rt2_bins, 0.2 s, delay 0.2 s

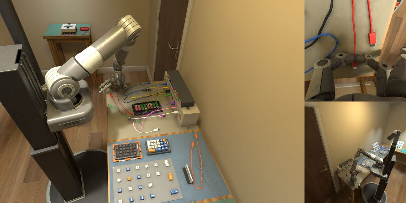R 367 358 804, -11 3 -99, -97 21 11, 0, tips 0 -13 157, 30 125 157, 0 9 161, -30 125 157. Base. Camera 150 -727 1716, 33 66 -68, 92 -39 7

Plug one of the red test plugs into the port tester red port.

0 127 128 136 128 128 128 255 128 128 128 128 126 130 128 128 128 128 126 131 128 128 128
